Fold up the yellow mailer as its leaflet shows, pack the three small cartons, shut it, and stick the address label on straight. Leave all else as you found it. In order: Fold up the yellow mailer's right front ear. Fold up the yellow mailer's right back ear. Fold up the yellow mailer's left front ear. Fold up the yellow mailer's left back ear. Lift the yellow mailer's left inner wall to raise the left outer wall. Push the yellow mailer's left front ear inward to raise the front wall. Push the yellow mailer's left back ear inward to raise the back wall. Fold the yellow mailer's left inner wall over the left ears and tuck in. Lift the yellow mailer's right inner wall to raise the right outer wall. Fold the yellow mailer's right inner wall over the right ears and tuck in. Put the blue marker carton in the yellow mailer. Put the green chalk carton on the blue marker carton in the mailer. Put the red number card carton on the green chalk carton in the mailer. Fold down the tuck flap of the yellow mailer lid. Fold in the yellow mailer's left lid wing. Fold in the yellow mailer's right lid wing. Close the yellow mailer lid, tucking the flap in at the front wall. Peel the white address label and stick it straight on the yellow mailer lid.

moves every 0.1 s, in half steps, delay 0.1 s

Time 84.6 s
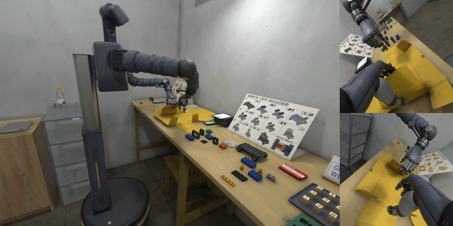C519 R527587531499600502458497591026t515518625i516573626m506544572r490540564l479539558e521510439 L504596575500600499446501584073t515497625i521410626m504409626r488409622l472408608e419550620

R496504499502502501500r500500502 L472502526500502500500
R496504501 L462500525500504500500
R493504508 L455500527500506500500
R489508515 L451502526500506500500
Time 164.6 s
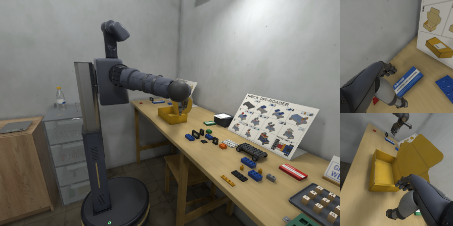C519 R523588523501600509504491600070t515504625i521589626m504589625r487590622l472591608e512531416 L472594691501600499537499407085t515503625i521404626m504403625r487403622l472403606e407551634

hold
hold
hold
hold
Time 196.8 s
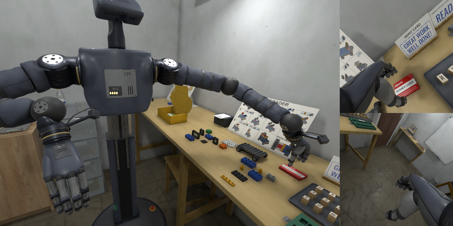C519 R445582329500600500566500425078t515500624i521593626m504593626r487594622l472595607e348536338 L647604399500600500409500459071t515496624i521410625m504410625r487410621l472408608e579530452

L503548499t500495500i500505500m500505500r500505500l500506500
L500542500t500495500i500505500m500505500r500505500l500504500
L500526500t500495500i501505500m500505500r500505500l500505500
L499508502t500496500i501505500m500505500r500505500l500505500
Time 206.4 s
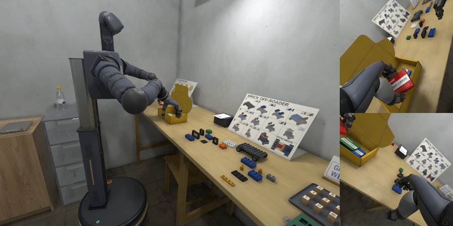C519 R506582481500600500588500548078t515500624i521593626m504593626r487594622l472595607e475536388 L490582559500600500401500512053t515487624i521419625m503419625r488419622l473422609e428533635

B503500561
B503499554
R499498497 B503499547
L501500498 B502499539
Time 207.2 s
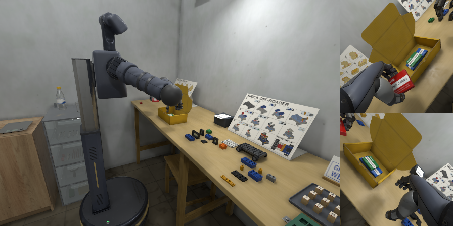C519 R508582513500600500571500571078t515500624i521593626m504593626r487594622l472595607e505536415 L471582584500600500401500484053t515487624i521419626m504419625r488419622l473422609e391533639

hold
hold
hold
L499500502
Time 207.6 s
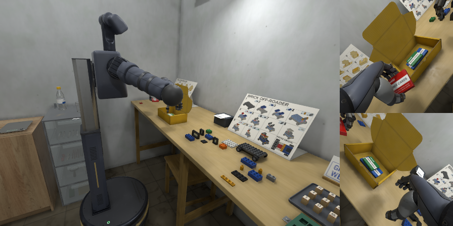C519 R509582513500600500570500571078t515500624i521593626m504593626r487594622l472595607e505536415 L471582584500600500401500483053t515487624i521419626m504419625r488419622l473422609e391533639

hold
hold
hold
L544508477500488500500 B500500500
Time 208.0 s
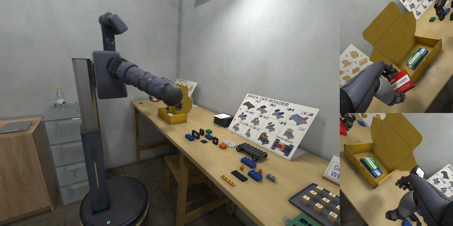C519 R509582513500600500570500571078t515500624i521593626m504593626r487594622l472595607e505536415 L471582584500600500401500483053t515487624i521419626m504419625r488419622l473422609e391533639

L589516454500476500500
L612520443500470500500
L612520443502470501500e640540435
L606520443502472501500e626530428
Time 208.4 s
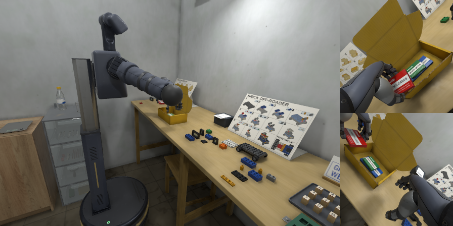C519 R509582513500600500571500571078t515500624i521593626m504593626r487594622l472595607e505536415 L489585575500600500406499467053t515487624i521419626m504419625r488419622l473422609e412542632

L596524446501474498500e608526423
L567544457501482498500e567530438
L539566471e529532459
L518572485e504532476
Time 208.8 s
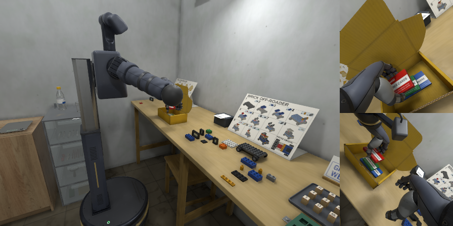C519 R509582513500600500570500571078t515500624i521593626m504593626r487594622l472595607e505536415 L507593565499600500412499452053t515487624i521419626m504419625r488419622l473422609e434548617

L506566494e494528485
L501552498
L500536500
L498520499
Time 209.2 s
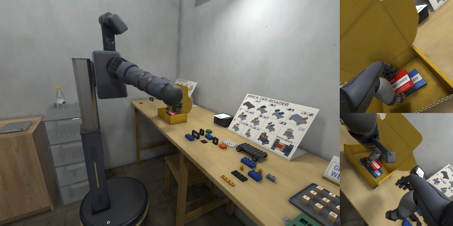C519 R509582513500600500570500571078t515500624i521593626m504593626r487594622l472595607e505536415 L509606563500600500412500452053t515487624i521419626m504419625r488419622l473422609e434554613

hold
Lt502485498i499508499
hold
R501500503500496500500t500505500i500497500m500496500r500497500l500496501 Lt501489499i499506499m500503499r500502500
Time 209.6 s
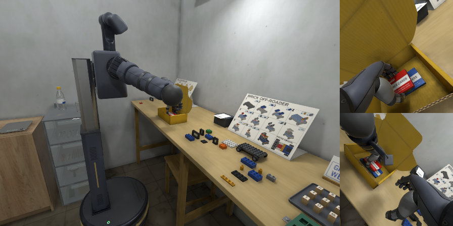C519 R509582513500600500570500571078t515500624i521593626m504593626r487594622l472595607e505536415 L508607563500600500412500452053t516487624i521419626m504419625r488419622l473422609e434555613

R502506511500480500500t500512500i500489500m500488500r500489500l500489502 Lt500496500i500502500m500501500r500501500
R506510521500462500500t500512500i500489500l500489502 Lt499501500i501499500m500499500r500499500l500499500
R506512527500452500500t500512500i500489500m500488500r500489499l500486501 Lt499502500i501498500m500498500r500497500l500497500
R507512530502450501500t500511500i500489500m500489500r500488499l500495500 L500498500t499503500i500497500m500497500r500496500l500496500
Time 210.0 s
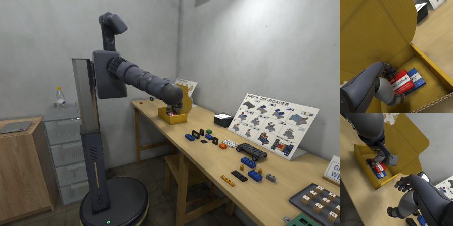C519 R509583516500600499556501583056t515511624i521583626m504582626r487584622l472584609e505535415 L508607563500600500412500452056t516489624i521418625m504418625r488419622l473422609e434555613

R507512530502450501500i500495500m500494500r500495500l500497500 L500482500t500504500i500496500m500496500r500495500l500495500
R507514528501450498500t500502500i500494500m500496500r500495500l500497500 L499460502t500507500i500494500m500494500r500493500l500491500
R506514527501448498500t500498500i500498500r500497500 L487442513500504500500t500505500i500495500m500495500
R506512527500448500500t500502499i500496499m500497499 L475430523500510500500e483462539
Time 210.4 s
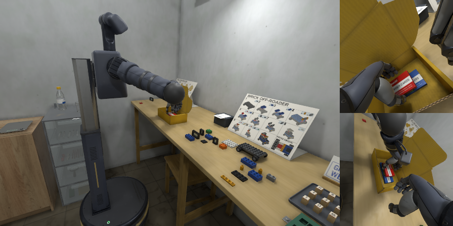C519 R511586522500600500521500598040t515519624i521574626m504574626r487575622l472577610e507534418 L508602563500600500412500453067t515494624i521412625m504413625r488412622l472412609e434554614

R506512527500450500500t500502500i500499500m500499500 L471416530501518496500l500497499e473452550
R505512529503450499500t500504500i500497500m500499500 L475414532503522492500e469450549
R505514529503450499500t501508499i500496499m500498499 L485444520502516494500
R507514528500450500500t500501500i500501500m500501500
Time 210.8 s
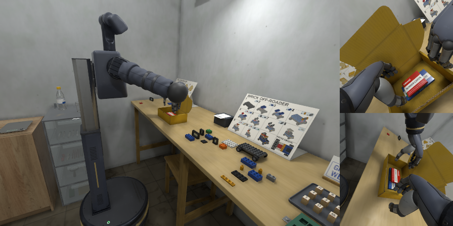C519 R512589528500600500484500599035t515522624i521571625m504572626r487573621l472575610e511535425 L503585570504600502407504464070t515496624i521411625m504411625r488410622l472409609e429545623

R508514526500450500500t500498500m500501500 L501498498
R506512525500452500500
R503508516501470498500
R500502506
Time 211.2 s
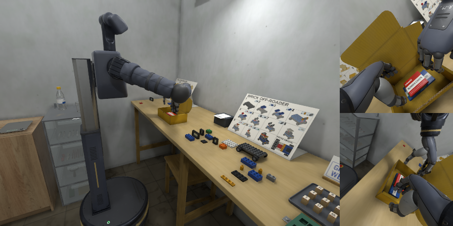C519 R514592534499600500451500587036t515522624i521572625m504572625r487573621l472575610e514538436 L503584570504600502406504465070t515496624i521411625m504411625r488410622l472409608e428543624

R498500499500498500500
hold
hold
R502518501500492500500t500503500i500495500m500496500r500496500l500497500 L512454496501494498500t500496500i500504500m500504500r500504500l500504501
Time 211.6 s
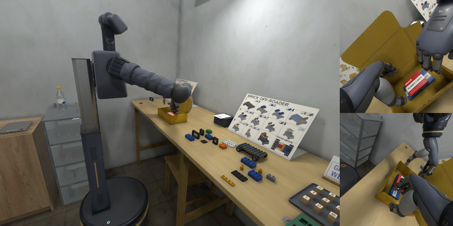C519 R513592534500600500449500586036t515521624i521573625m504572625r487573621l472575610e515538438 L503584570504600502406504465070t515496624i521411625m504411625r488410622l472409608e428543624

R499538502500484500500t500504500m500495500r500495500l500496500e501510515 L522408493502490494500t500488500i500512500m500512500r500512500l500512501
R497546501500486500500t500504500i500494500m500495500r500495500l500496500 L525386489504490493500t500488500i500512500m500512500l500511500
R500544500501492498500t500503500i500494500m500495500r500495500l500495500 L523388487504490493500t500489500i500512500m500512500r499512500l500507499e550446483
R500544500501494498500t500503500i500495500m500495500r500495500l500495500 L523388487504488493500t500492500i500505500m500505500r499505500l500501499e552440477
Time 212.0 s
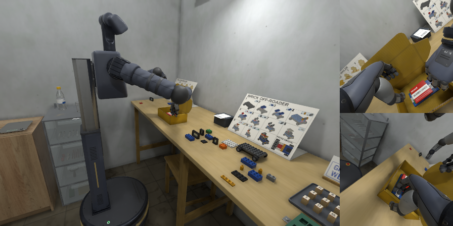C519 R513600534500600500442500581027t515525624i521567626m504567625r487568621l472571610e515540440 L507565568508600504409508460048t515485624i521422626m504422625r488421622l473421610e434537622

R497542501500496500500t500503500i500494500m500495500r500495500l500494500 L526392492504488493500t500498500i500504500m500504500r500505500l500504500e546442477
R497530501500498500500t500503500i500494500m500495500r500495500l500494500 L539410505503492492500t500497500e534450482
R500516500500498500500t500503500i500494500m500495500r500495500l500494500 L553434518503496492500t500497499i500504499m500502499
R500506500t500504500i500494500m500495500r500495500l500494500 L564454530504498495500t500498500i500501500m500501500
